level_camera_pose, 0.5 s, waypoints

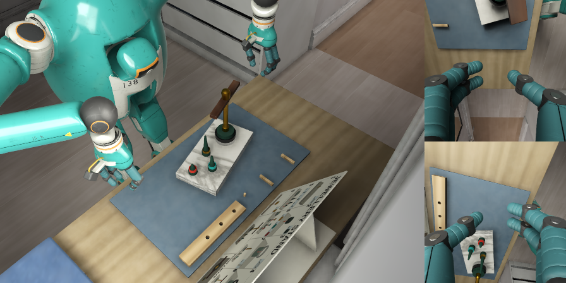R -231 757 501, 0 100 0, -89 0 45, 32, tips 0 -25 145, 12 24 147, -12 24 146. L 125 724 885, 0 100 0, -70 0 71, 33, tips 0 26 146, 12 -25 147, -12 -24 147. Base. Camera 980, -2 77 64, 100 2 0
R442689375500600500411500545032t500500500i500500500m500500500 L531681471500600500430500571033t500500500i500500500m500500500 B500500500

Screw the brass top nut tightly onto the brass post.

R442689375500600500411500545033t500501500i500499500 L534690474501600501427500568035
